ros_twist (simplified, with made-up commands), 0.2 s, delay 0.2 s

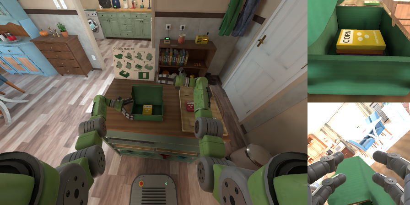R 663 -43 1158, 19 98 0, 71 -14 -69, 40, tips 18 -28 147, 18 28 146, -18 28 146, -18 -28 147. L 580 144 942, -5 -95 -30, -100 5 0, 126, tips 19 81 138, 18 -86 137, -18 -81 140, -18 79 141. Base. Head 0 50. Camera 111 0 1580, 64 0 -77, 0 -100 0

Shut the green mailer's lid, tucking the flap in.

right_twist: {linear: {x: -0.031, y: 0.000, z: -0.013}, angular: {x: -0.01, y: -0.13, z: 0.04}}
right_gripper: {position: 0.040}
right_thumb: {thumb_x: 0.000, thumb_y: 0.000, thumb_z: 0.000}
right_index: {index_x: 0.000, index_y: 0.000, index_z: 0.000}
right_middle: {middle_x: 0.000, middle_y: 0.000, middle_z: 0.000}
right_ring: {ring_x: 0.000, ring_y: 0.000, ring_z: 0.000}
left_twist: {linear: {x: 0.000, y: -0.002, z: 0.000}, angular: {x: 0.00, y: 0.00, z: 0.00}}
left_gripper: {position: 0.126}
left_thumb: {thumb_x: 0.000, thumb_y: 0.000, thumb_z: 0.000}
left_index: {index_x: 0.000, index_y: 0.000, index_z: 0.000}
left_middle: {middle_x: 0.000, middle_y: 0.000, middle_z: 0.000}
left_ring: {ring_x: 0.000, ring_y: 0.000, ring_z: 0.000}
cmd_vel: {linear: {x: 0.000, y: 0.000}, angular: {z: 0.00}}
head: {pan: 0.00, tilt: 0.00}
